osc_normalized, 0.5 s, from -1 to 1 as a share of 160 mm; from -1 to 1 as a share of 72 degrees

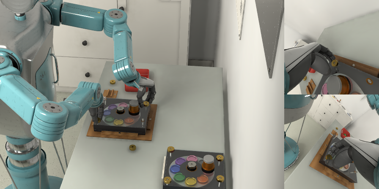R 348 -74 60, 0 0 -100, 9 100 0, 16, tips 16 32 124, 24 62 125, 6 62 125. L 518 51 60, 0 0 -100, -54 -84 0, 28, tips 15 -25 124, 24 -68 125, 7 -68 125. Base. Camera 690 -1465 1150, -10 82 -57, 99 12 -1

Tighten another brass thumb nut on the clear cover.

[-0.001, -0.001, 0.007, 0.005, 0.002, -0.423, 0.96, -0.007, -0.063, 0.018, 0.007, 0.027, 0.003, 0.001, 0.033, 0.010, 0.005, 0.002, -0.007, -0.004, -0.002, 0.415, 0.62, 0.000, -0.037, 0.000, 0.000, 0.038, 0.000, 0.000, 0.037, 0.000, 0.000, 0.000, 0.000]
